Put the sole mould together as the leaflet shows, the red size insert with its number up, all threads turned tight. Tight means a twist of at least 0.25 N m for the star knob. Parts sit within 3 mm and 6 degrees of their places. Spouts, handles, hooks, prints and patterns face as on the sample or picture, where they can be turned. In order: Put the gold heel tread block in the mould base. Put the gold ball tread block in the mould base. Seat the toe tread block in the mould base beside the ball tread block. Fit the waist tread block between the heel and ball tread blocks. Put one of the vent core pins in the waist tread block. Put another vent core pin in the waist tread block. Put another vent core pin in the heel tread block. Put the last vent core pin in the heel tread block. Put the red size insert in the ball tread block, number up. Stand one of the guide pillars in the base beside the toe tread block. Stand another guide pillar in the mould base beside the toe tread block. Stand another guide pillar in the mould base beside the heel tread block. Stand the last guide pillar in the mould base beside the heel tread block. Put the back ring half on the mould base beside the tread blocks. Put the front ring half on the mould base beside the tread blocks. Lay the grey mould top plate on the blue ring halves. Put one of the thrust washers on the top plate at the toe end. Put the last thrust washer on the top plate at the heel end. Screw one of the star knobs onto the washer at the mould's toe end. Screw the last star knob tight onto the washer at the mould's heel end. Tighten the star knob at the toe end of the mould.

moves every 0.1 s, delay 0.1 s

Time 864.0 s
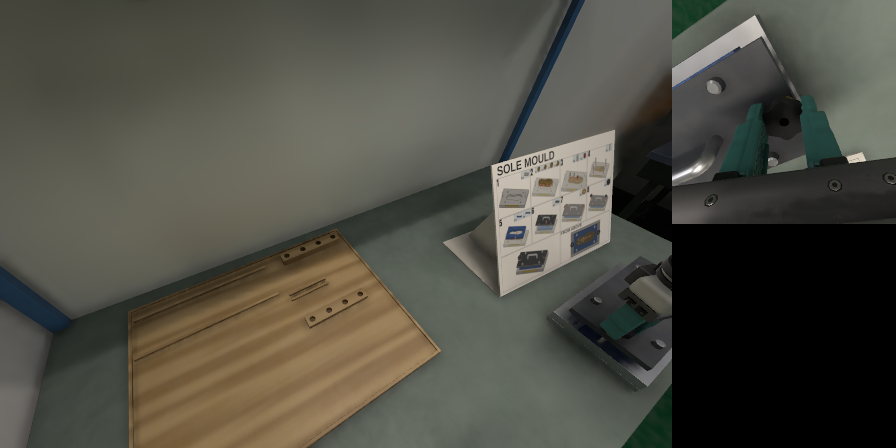C542 R627614304500600500402500481031e652527227 E465542

R499500501500541499500
R499500501500549499500
R500500501500546499500e501509498
R500500501500530499500
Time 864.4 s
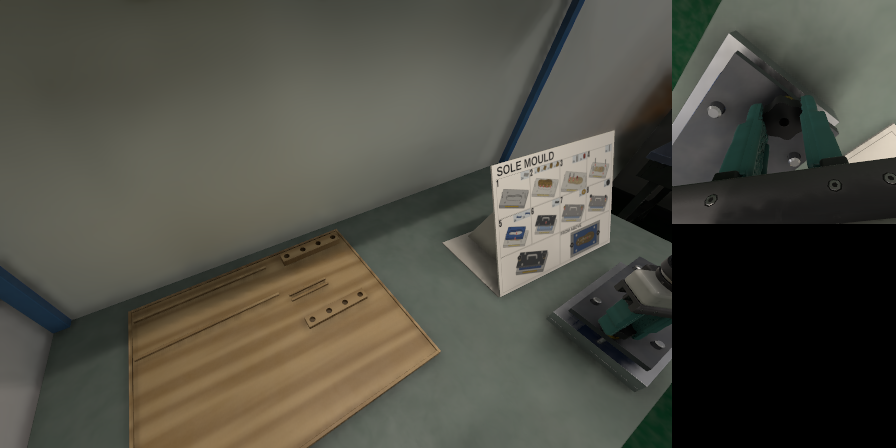C542 R627614304500600500404500528031e652530226 E465542

hold
hold
hold
R500500501500521500500
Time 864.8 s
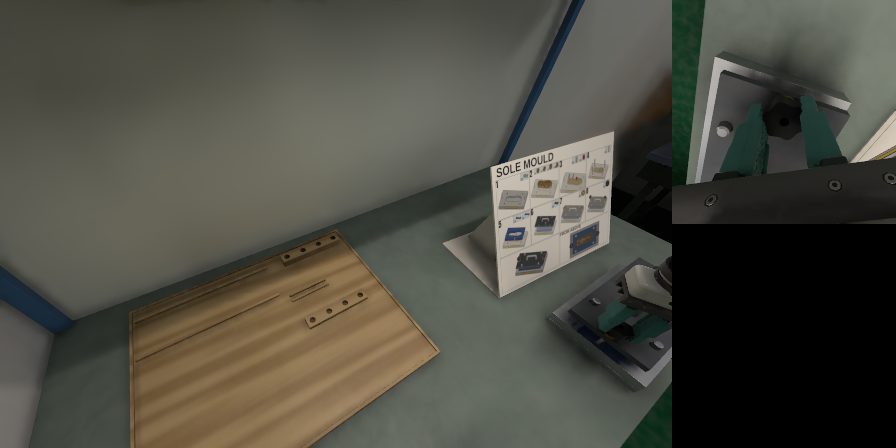C542 R627615304500600500414500552031e652532225 E465542

R500500501500541500500e500507500
R500500501500549500500
R500500501500547500500
R500500501500530500500
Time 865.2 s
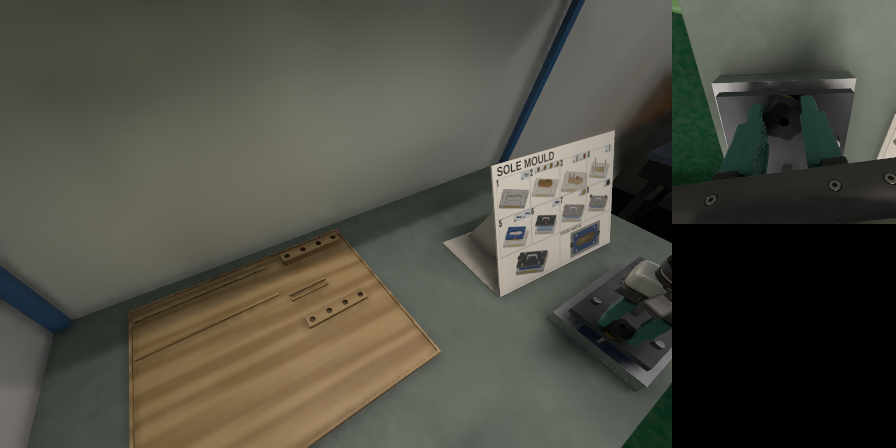C542 R627614304500600500447500585031e652534225 E465542

R500500501500512500500
hold
hold
R500500501500518500500
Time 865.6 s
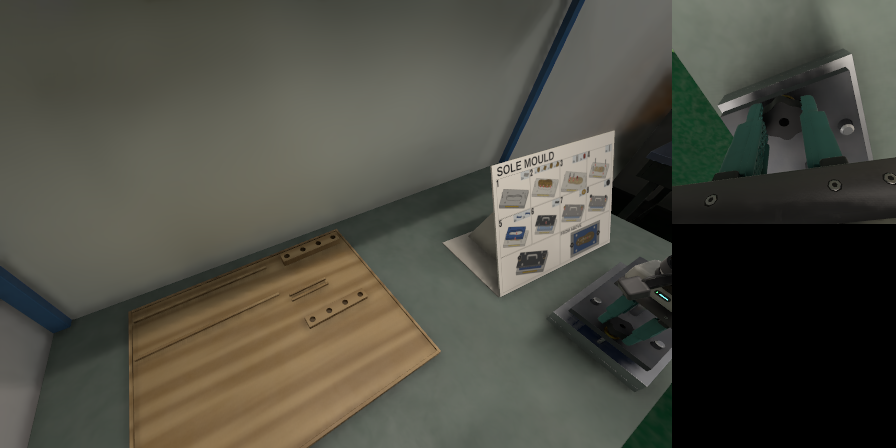C542 R627614305500600500470500595031e651536224 E465542

R500500501500532500500
R500500500500525500500
hold
hold
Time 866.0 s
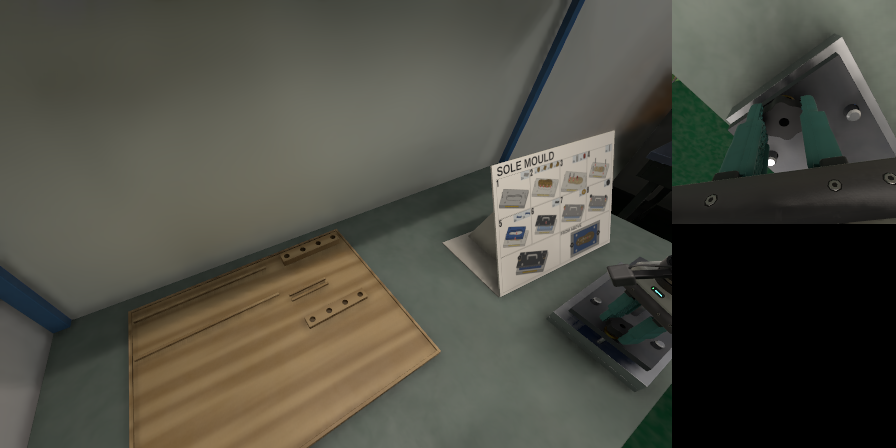C542 R627614305500600500498500600031e651539223 E465542

hold
R500500500500503500513
hold
hold
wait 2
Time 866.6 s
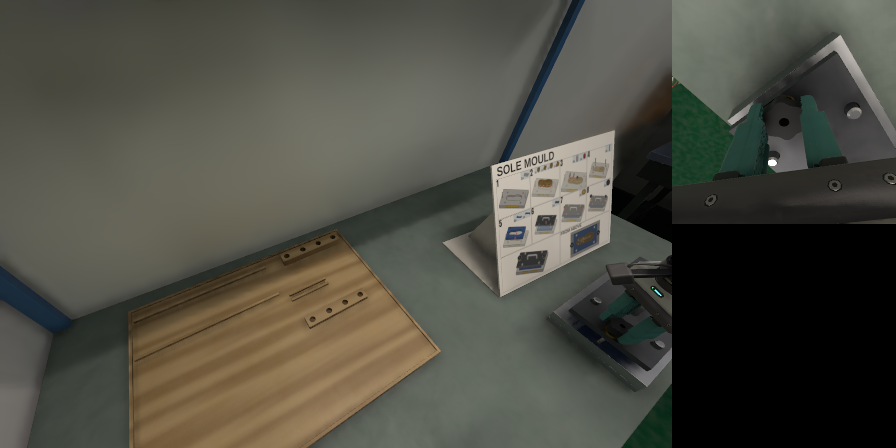C542 R627614305500600500499500600035e651539223 E465542

hold
R500495500
R500487500500500500500e501487500
R504480502500491500500e501480502
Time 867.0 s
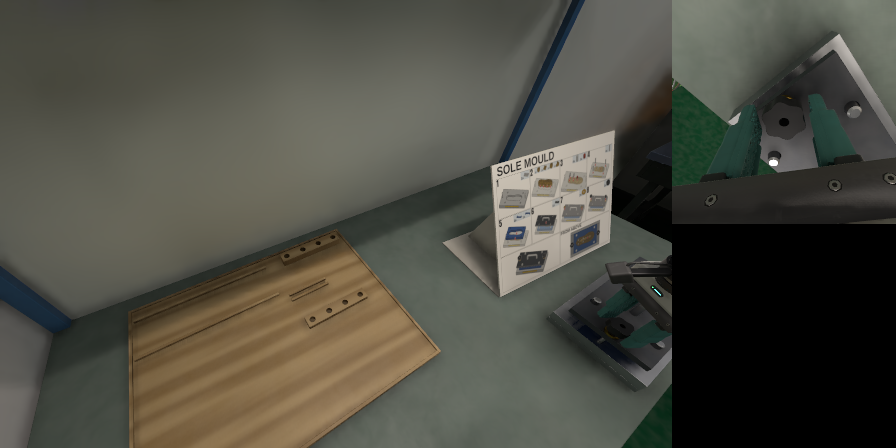C542 R627614305500600500500500600044e651539223 E465542

R510476506500477500500e501480503
R517478510500464500500
R522485512499454500500
R524489513499449500500
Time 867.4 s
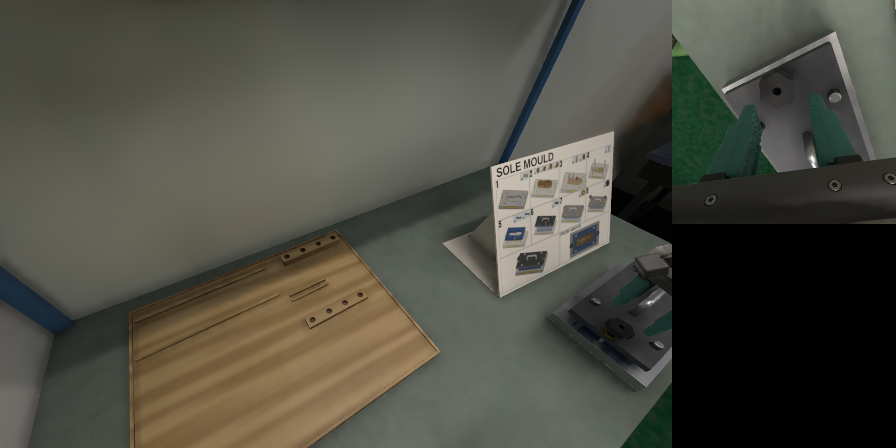C542 R631605307500600500470500595044e652531224 E465542

R525490514500447500500e500490510
R526491514500447500500e500491510
R527492514500447500500e500494511
R527492514500447500500e500497512
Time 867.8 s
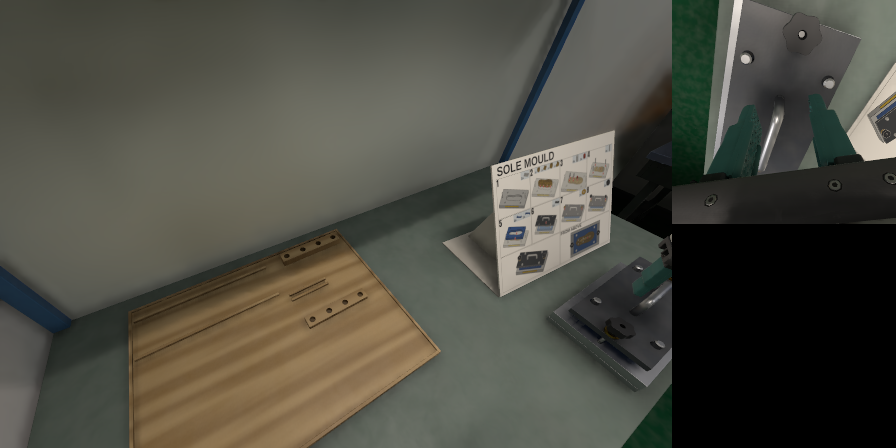C542 R642600313500600500412500548044e652526229 E465542

R528492515500446500500e500498513
R527493515500446500500e500500515
R528494515500447499500e500502516
R528497515500447500500e499502515
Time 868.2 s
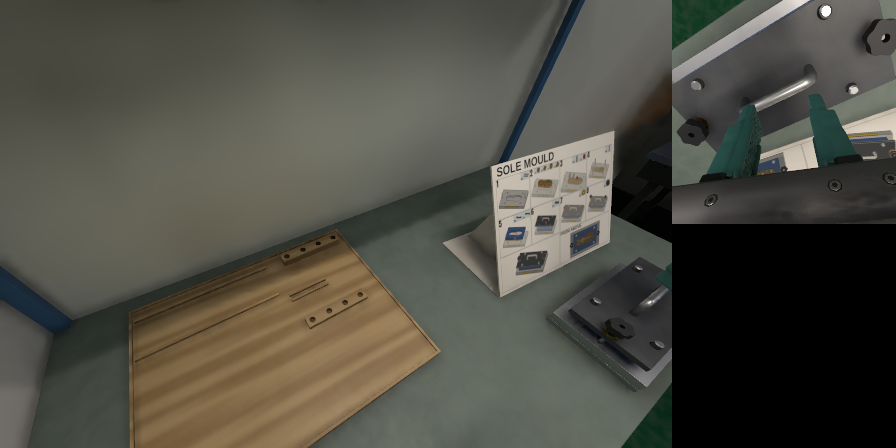C542 R654598319499600500404499471044e652526234 E465542

R528499515500446500500e499504518
R527503515500447500500e498507517
R526506515501448499500e499508518
R525512514500449499500e498512520
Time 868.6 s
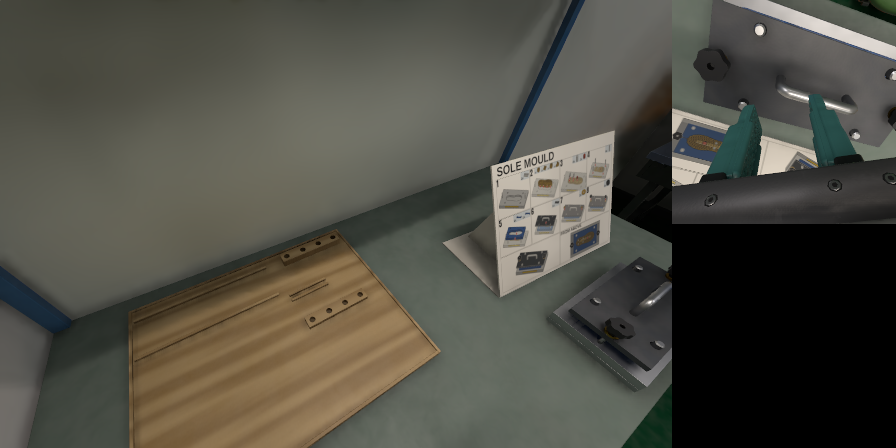C542 R667597327499600500461499408044e651528244 E465542

R525515513500449499500e497511520
R523520512500451500500e496516520
R522518512501455500500e496514521
R519517510501462500500e496512520
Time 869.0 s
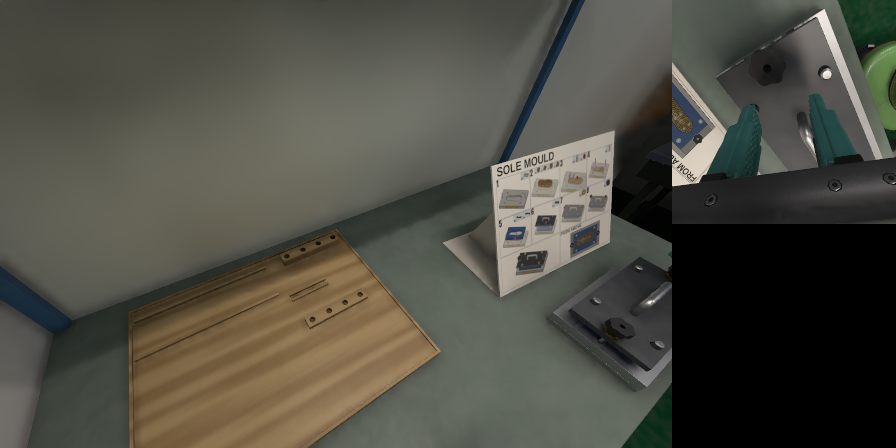C542 R677604332500600499525500403044e650533251 E465542

R513513507500473499500
R507509504500484499500
R502511502500493500500
R501511500500498500500
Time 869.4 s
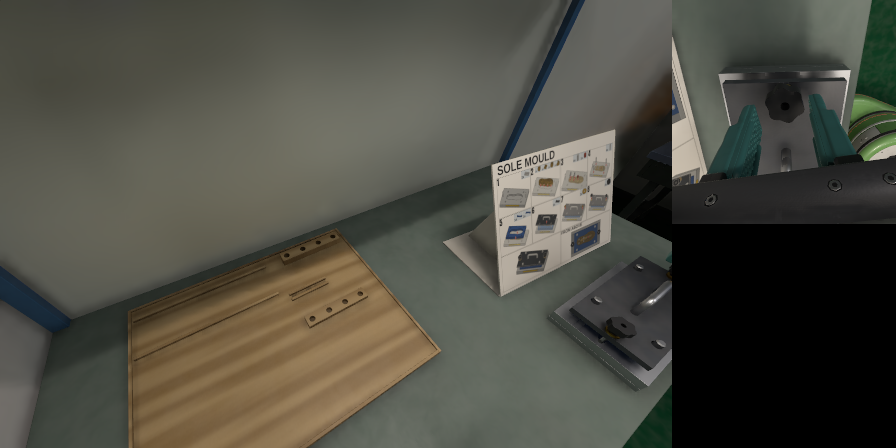C542 R683609335500600500563500422044e648536257 E465542

R500510499
R500508500500500499460
R500505500500500500460
R500501500501500500460
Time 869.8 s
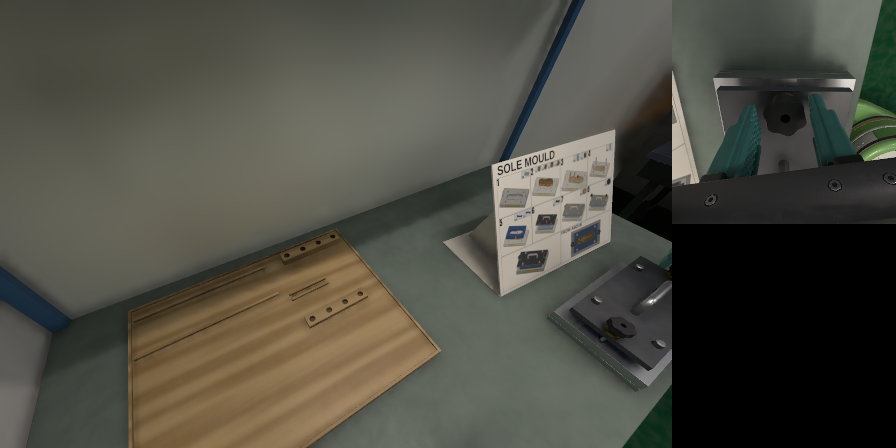C542 R683613335500600499564499423044e648539258 E465542

R500499500501500500460
hold
R499499501500500500500
hold
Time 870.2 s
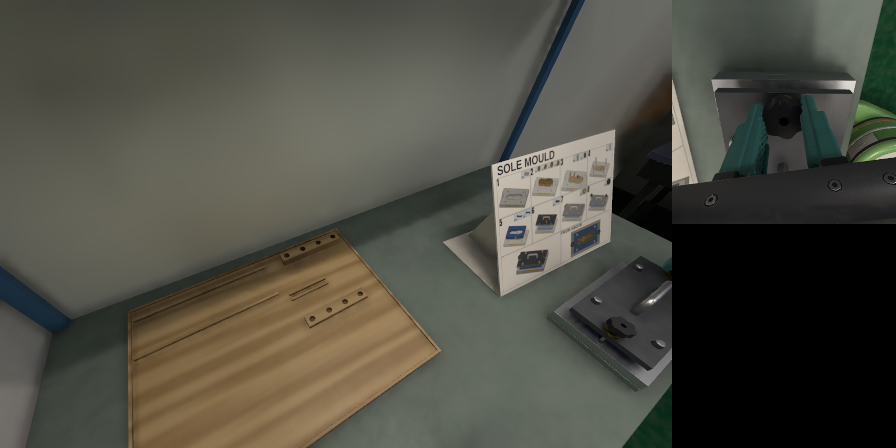C542 R683614335500600500564500423031e648540258 E465542

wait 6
R499499501500524500500e499498500
R499499501500547500500
R499499501500557500500e500499502
R499499501500558500500
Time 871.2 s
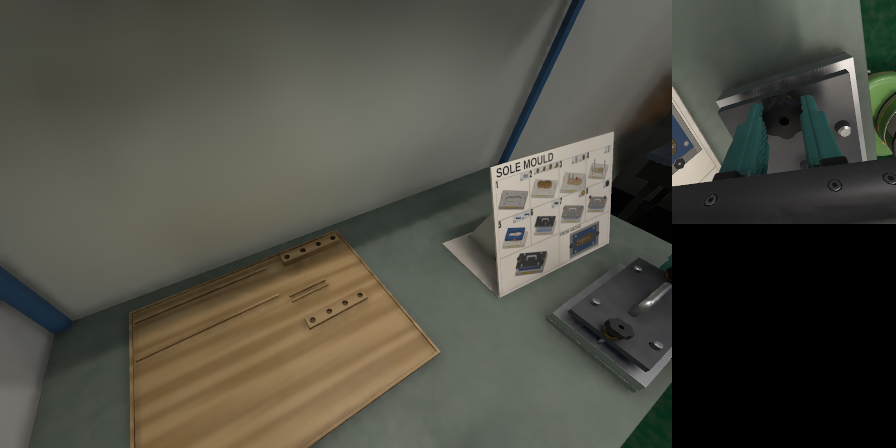C542 R683615335500600500525500403031e648541258 E465542

R499499501500558500500e500499501
R499499501500558500500
R499499501500558500500
R499499500500558500500e500500500
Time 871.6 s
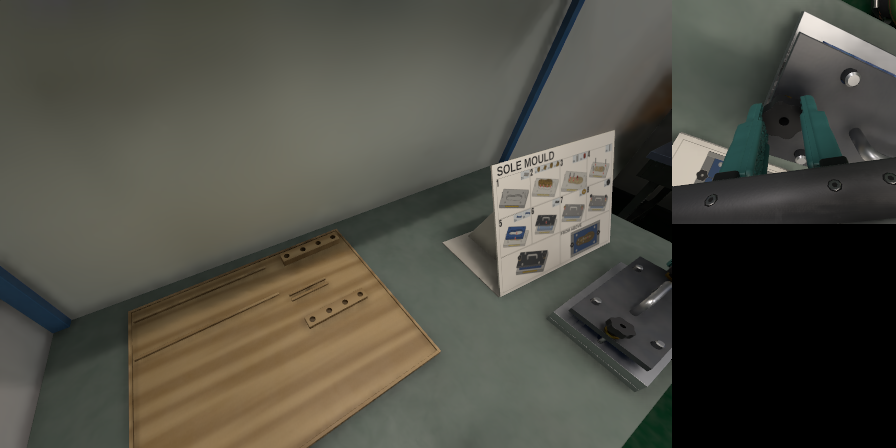C542 R683614335500600500444500417031e648540258 E465542

R499499500500558500500
R499500500500555500500e500498500
R499499500500535500500
R499499500500513500500
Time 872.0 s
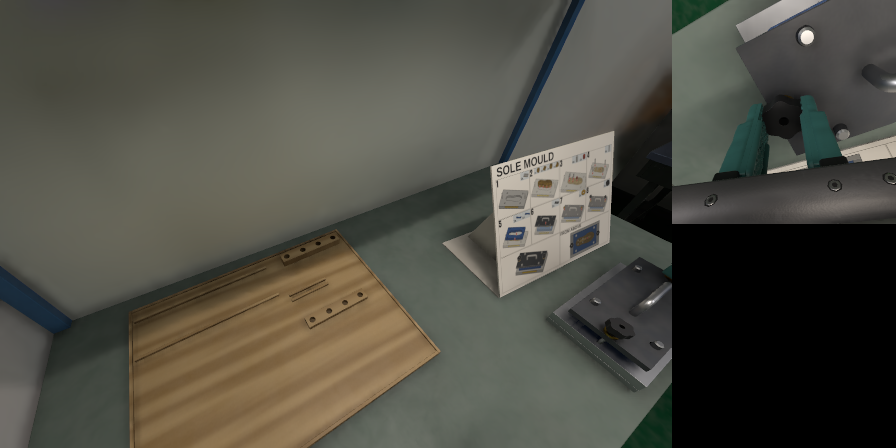C542 R683615335500600500402500482031e648541258 E465542

hold
hold
R499499500500521500500
R499500500500541499500
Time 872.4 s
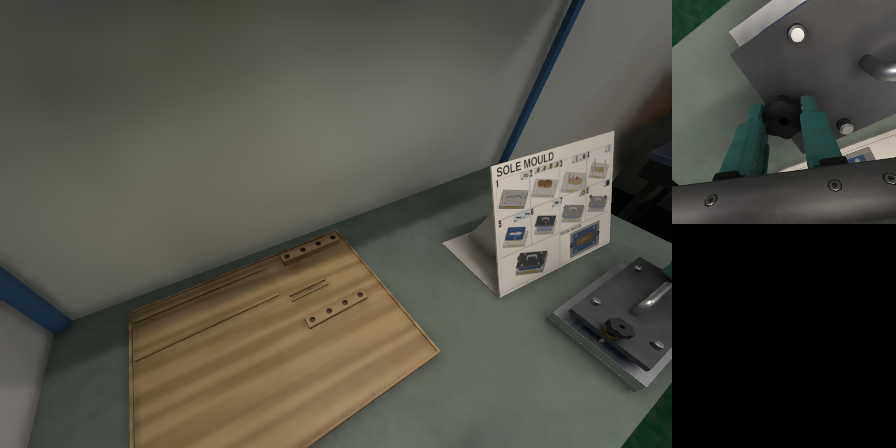C542 R683615335500600500401500490031e648541258 E465542

R499500500500549499500e501500501
R499500500500547500500
R499500500500530500500
hold
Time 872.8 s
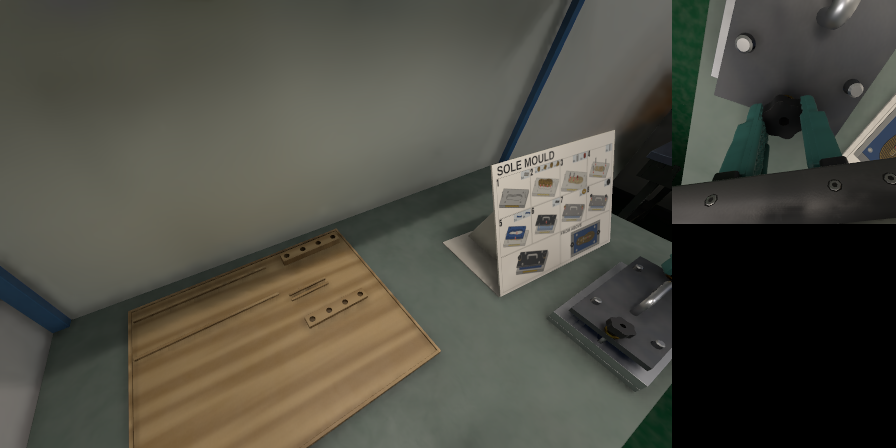C542 R683614335500600500415500553031e648541258 E465542

hold
hold
R499500500500521500500
R499500500500541500500e500498500
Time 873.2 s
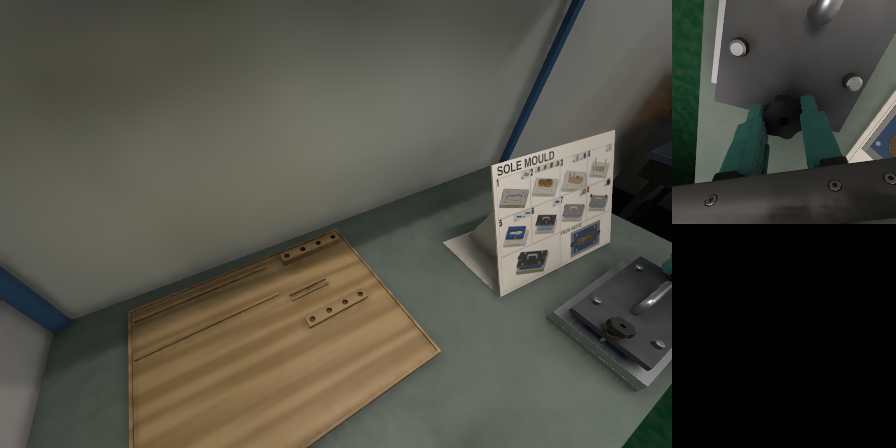C542 R683614335500600500419500559031e648541258 E465542

R499500500500549500500
R499500500500546500500
R499500500500530500500
hold
